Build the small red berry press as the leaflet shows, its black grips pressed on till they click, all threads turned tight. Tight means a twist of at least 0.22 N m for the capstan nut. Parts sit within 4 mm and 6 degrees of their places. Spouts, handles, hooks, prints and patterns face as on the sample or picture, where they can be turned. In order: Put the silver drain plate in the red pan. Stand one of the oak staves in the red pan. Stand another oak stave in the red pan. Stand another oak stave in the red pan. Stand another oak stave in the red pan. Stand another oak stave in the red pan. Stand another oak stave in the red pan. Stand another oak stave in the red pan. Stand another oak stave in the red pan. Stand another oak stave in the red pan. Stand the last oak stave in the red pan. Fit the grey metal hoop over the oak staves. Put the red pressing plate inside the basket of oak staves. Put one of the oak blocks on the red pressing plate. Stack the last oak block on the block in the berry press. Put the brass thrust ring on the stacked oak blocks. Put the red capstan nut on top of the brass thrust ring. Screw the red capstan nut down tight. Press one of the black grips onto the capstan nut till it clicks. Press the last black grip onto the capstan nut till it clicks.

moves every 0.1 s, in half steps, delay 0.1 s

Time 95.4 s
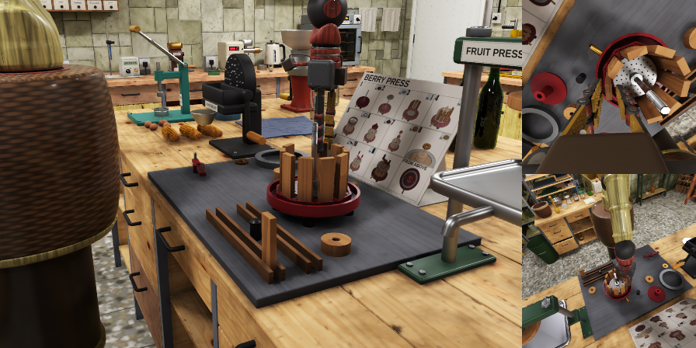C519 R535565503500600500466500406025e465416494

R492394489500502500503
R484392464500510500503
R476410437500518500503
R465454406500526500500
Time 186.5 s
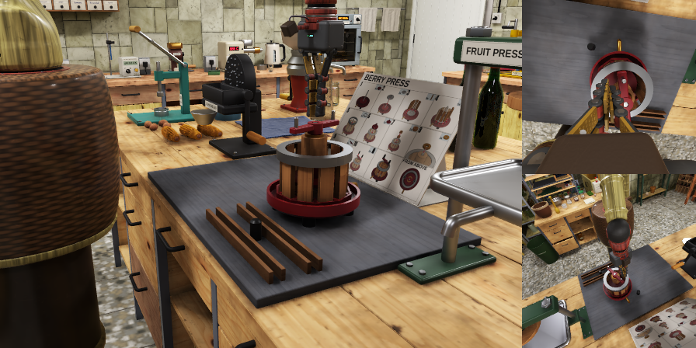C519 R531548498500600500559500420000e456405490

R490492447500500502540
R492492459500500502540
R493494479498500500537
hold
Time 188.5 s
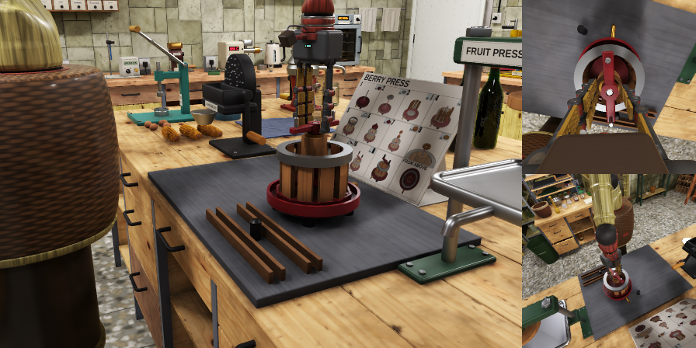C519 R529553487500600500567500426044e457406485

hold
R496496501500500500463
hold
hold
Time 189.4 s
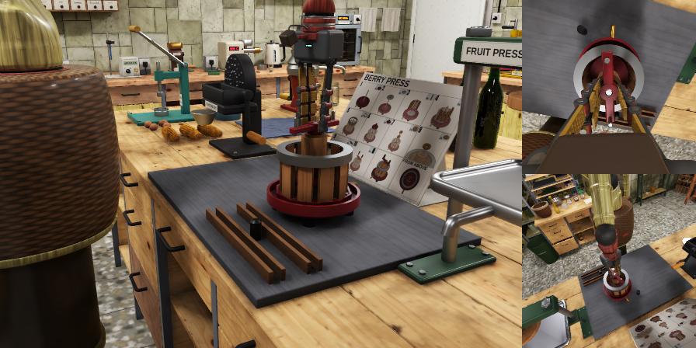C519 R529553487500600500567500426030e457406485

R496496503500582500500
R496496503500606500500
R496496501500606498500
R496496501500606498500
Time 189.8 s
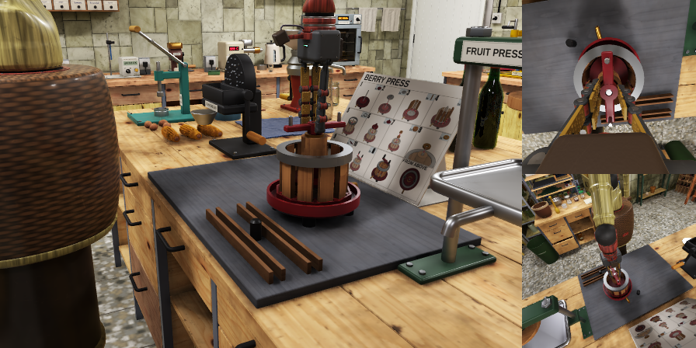C519 R529553487500600500519500402030e457406485

R496496501500606500500
R496496501500606500500
R496496501500600500500
R496496501500572500500
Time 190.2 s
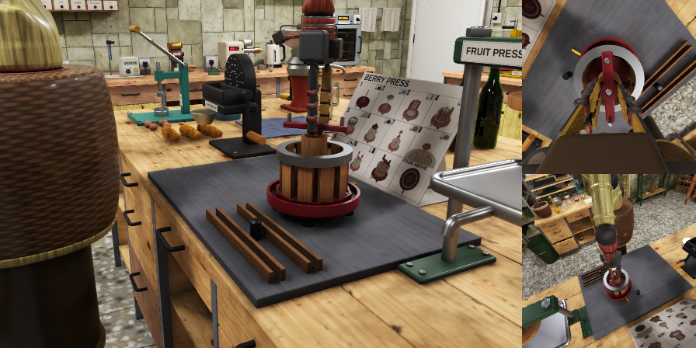C519 R529553487500600500448500415030e457406485

R496496501500542500500
R496496501500524500500
R496496501500520500500
R496496501500518500500
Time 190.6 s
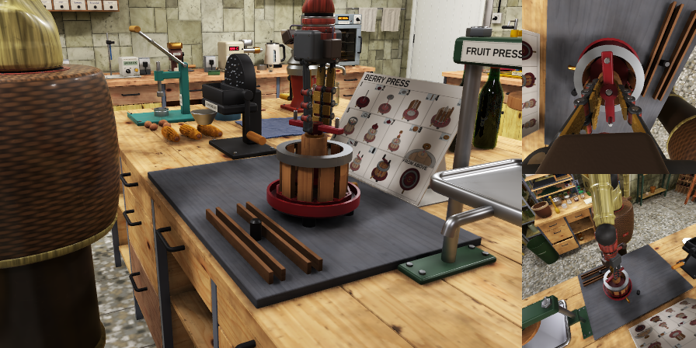C519 R529553487500600500426500432030e457406485

R496496501500518500500
R496496501500514500500
R496496501500510500500
R496496501500508500500
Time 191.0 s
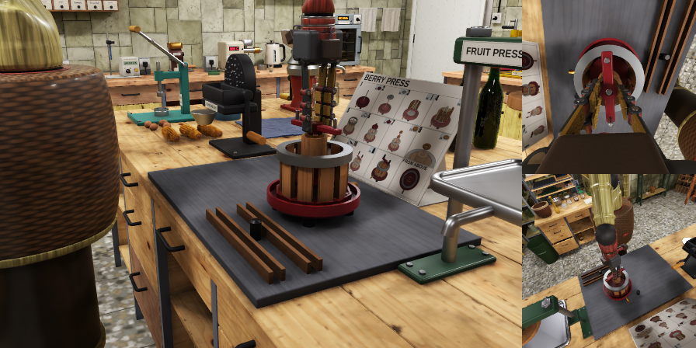C519 R529553487500600500420500440030e457406485

R496496501500498500500
hold
hold
hold
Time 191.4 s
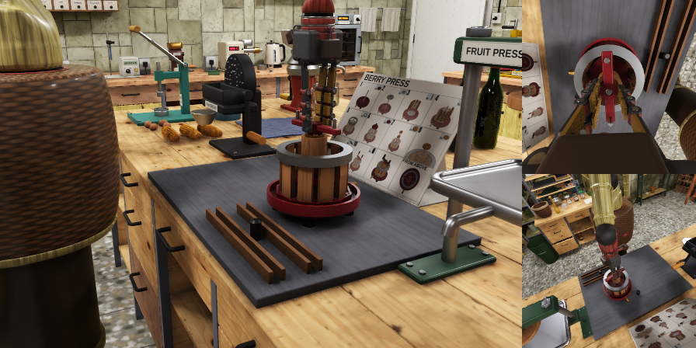C519 R529553487500600500419500441030e457406485

hold
R498496500500498500512
hold
hold
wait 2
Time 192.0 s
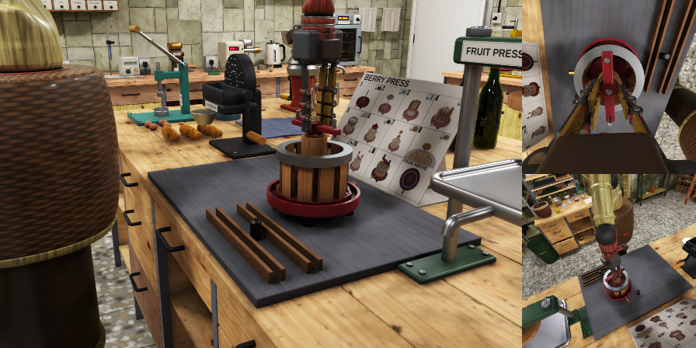C519 R529553487500600500420500441037e457407485

hold
R496486501
R496466501
R499448506500500500494
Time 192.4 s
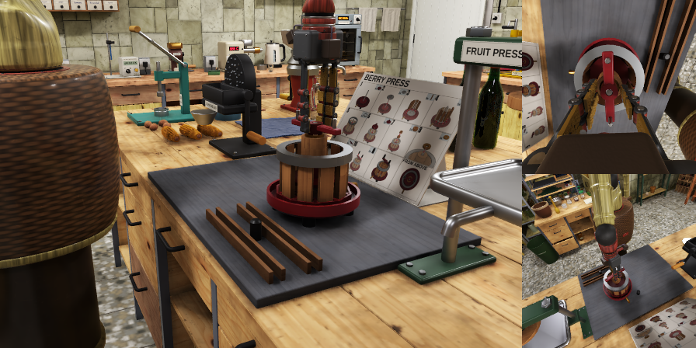C519 R529553487500600500420500440042e457406485

R503442520
R509456543500502500500
R519482568
R523514585500504500500
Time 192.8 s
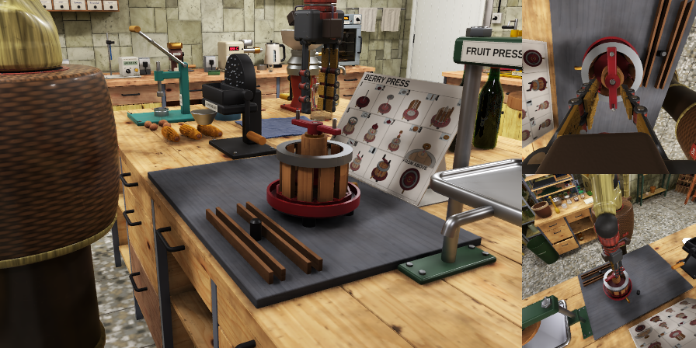C519 R530543491500600500419500441042e453402487

R526544593500504500500
R524564589500504500500
R521576582502504500500
R515584571502504498500
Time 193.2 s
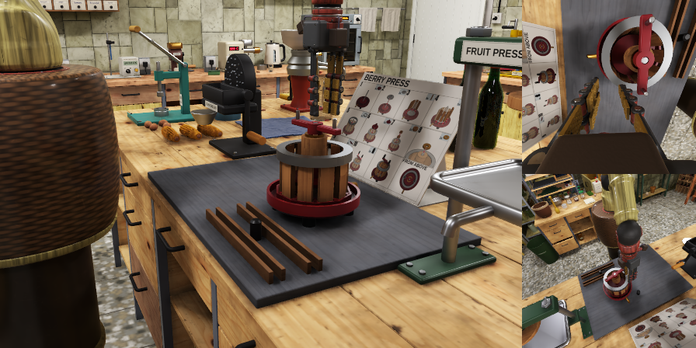C519 R536551509499600499418499443036e460410496

R510596555
R506602538502502498500
R503602520
R501588506
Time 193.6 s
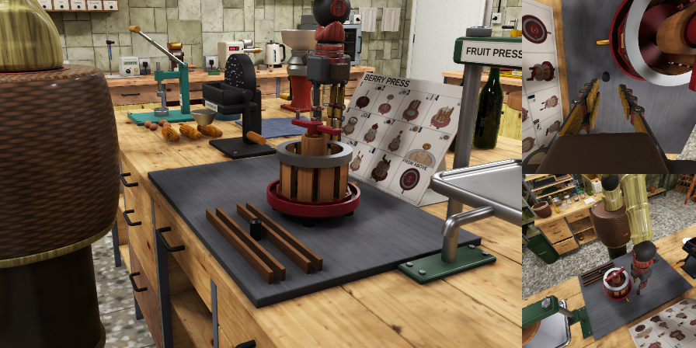C519 R539570521499600499417499445036e469424504

R498564500
R496534499
R496512499
hold
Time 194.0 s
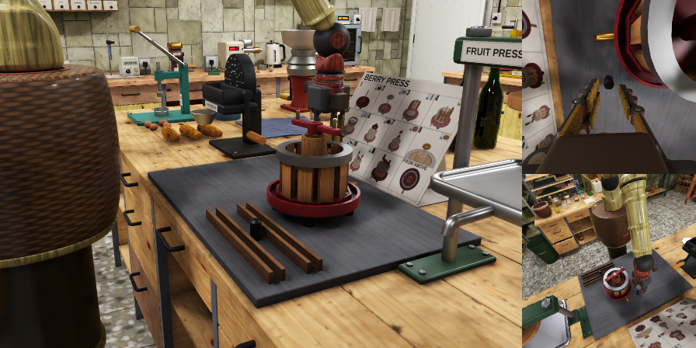C519 R540584522500600500417500445036e474434506

hold
R498496500
R498498500
R500506500
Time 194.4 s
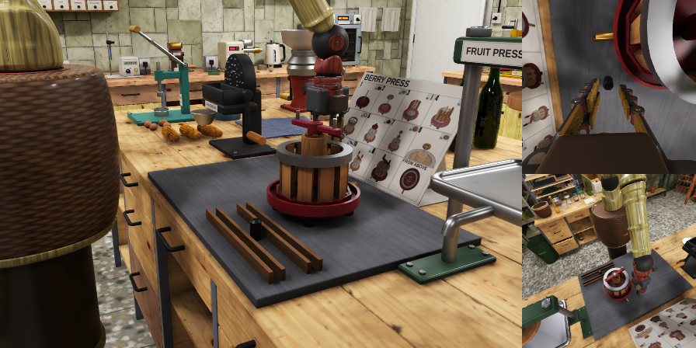C519 R539585522500600500417500445036e474434505

R500518500500502500500
R500530498
R500534500
R498532500
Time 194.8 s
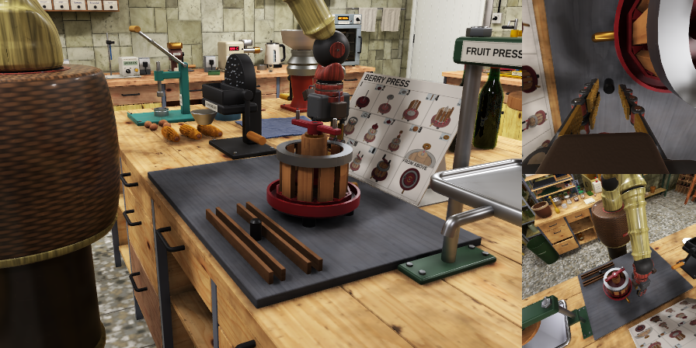C519 R540590522500600500416500446036e475438506

R496526501
R496514501
hold
R498496500
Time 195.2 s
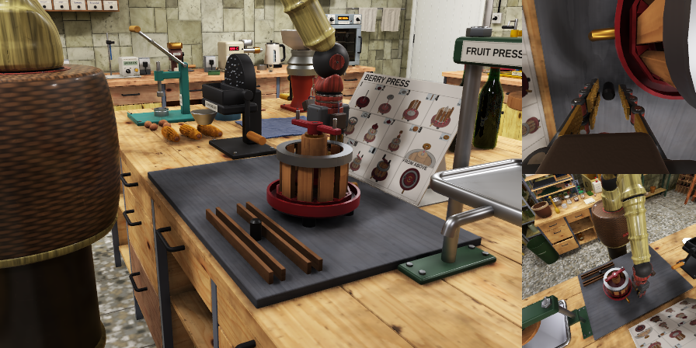C519 R540595522500600500416500446036e477442506

R496496499500500498464
hold
hold
hold
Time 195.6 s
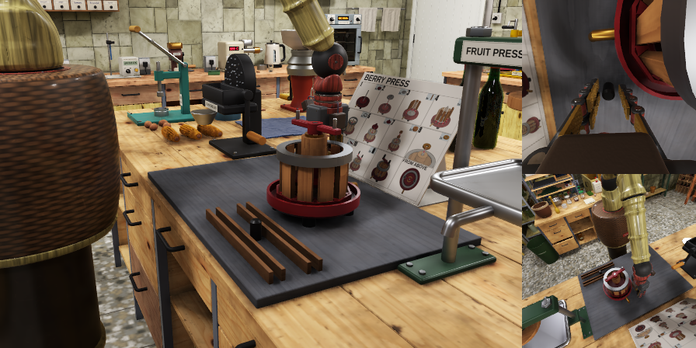C519 R540595522500600500416500445036e477442506

hold
R498496500
hold
hold
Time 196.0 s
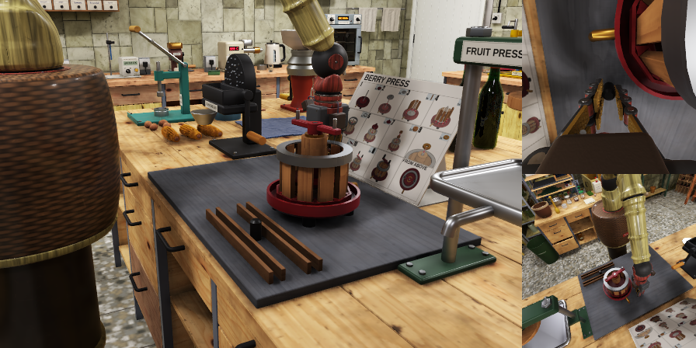C519 R540595522500600500416500445020e477442506

hold
hold
R498480500
R498458500
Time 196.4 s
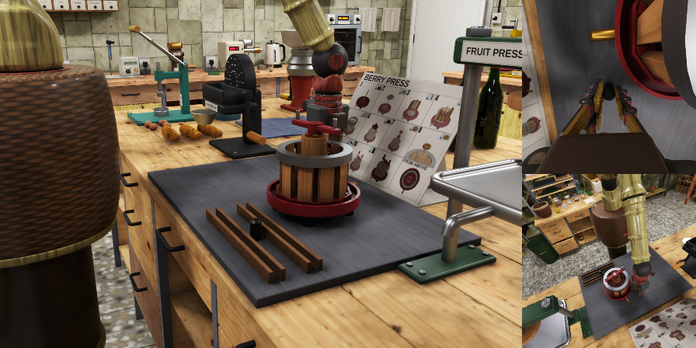C519 R540595522500600500416500446020e477442506

R498422500
R491398497
R488378490
R478376477
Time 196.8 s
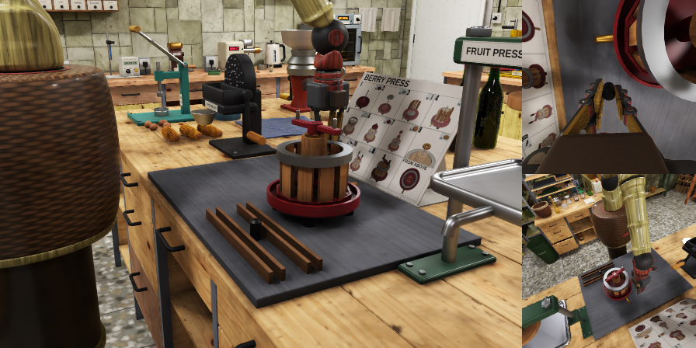C519 R539579521501600500416501445020e472432505

R468378462
R458386450
R451392443
R448396439
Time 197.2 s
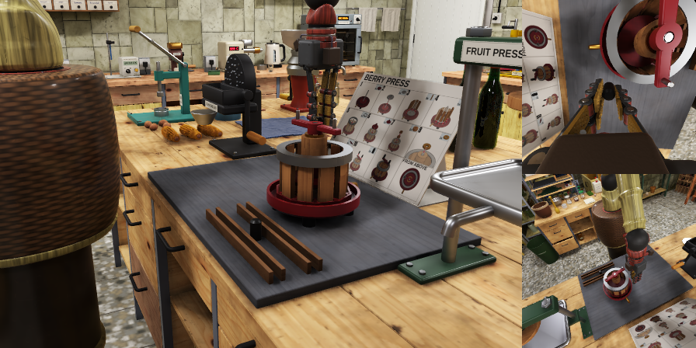C519 R533556513501600500416501446020e461413499

R451404443498498502500
R454416448
R461442457
R470470464
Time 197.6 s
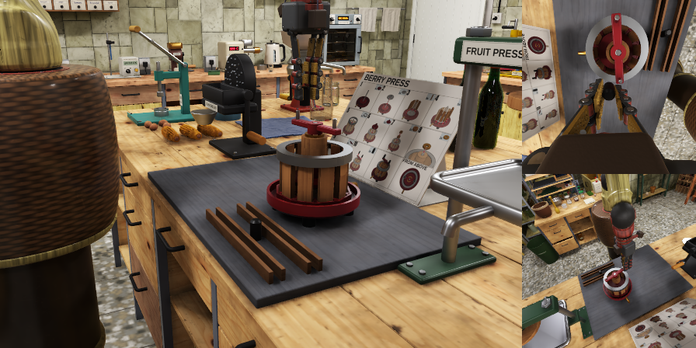C519 R524538502501600500417501445020e448398492

R481502479
R491520491
R496518499
hold
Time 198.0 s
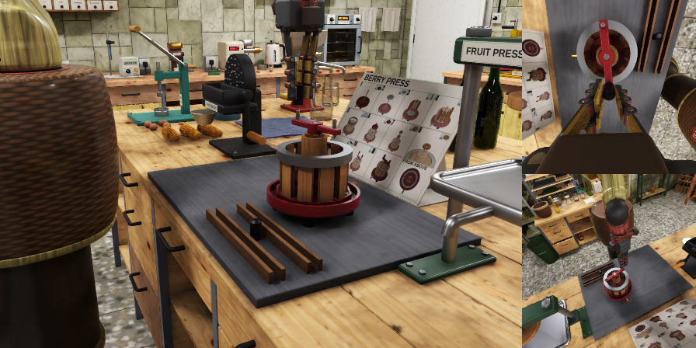C519 R521539498500600500417500445020e445396490

hold
R494496499
hold
hold
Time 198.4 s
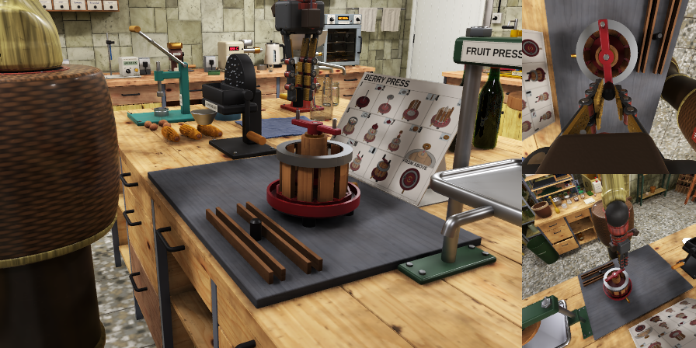C519 R521539498500600500417500445020e446396490

R498502500
R496506501
R496508501
R496508501
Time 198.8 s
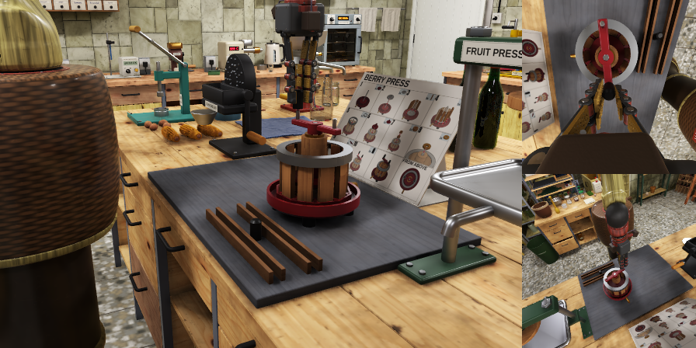C519 R521541498500600500417500445020e446397490

R496510501
R496512501
R496516501
R496516501
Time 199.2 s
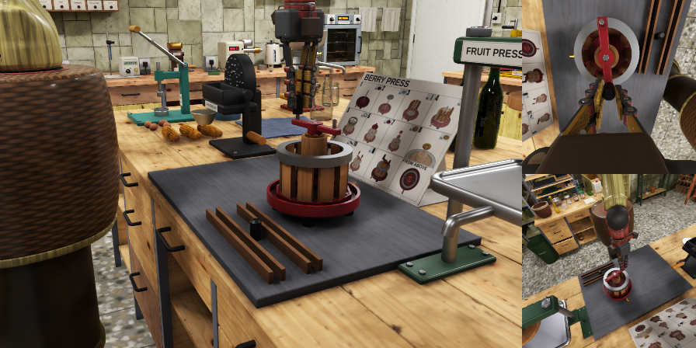C519 R521544498501600500417500445020e448398490

R496516501
R494514501
R494514501
R492520501
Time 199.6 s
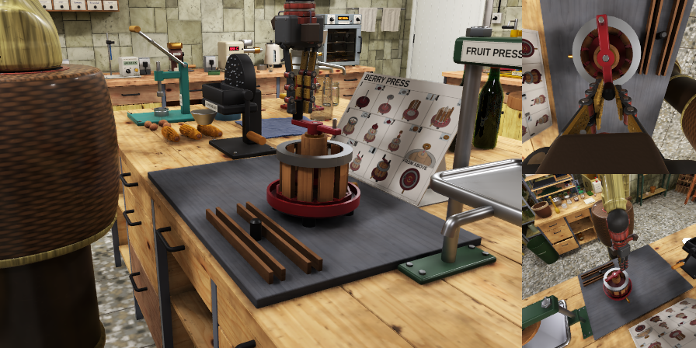C519 R521546498501600500417501445020e449400490

R492524499
R490528500
hold
hold
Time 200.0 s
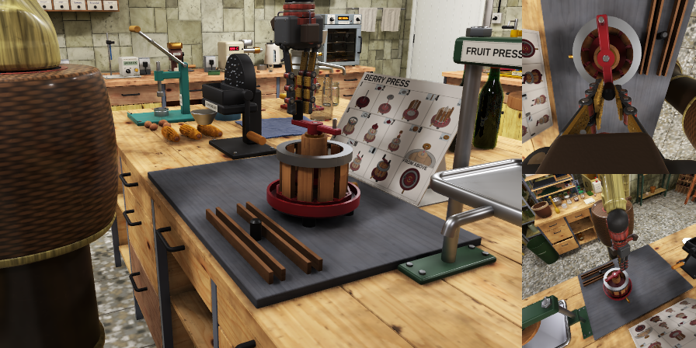C519 R521546498501600500417501445020e450400490

R492520499
R492510501
R494500501
R496494501
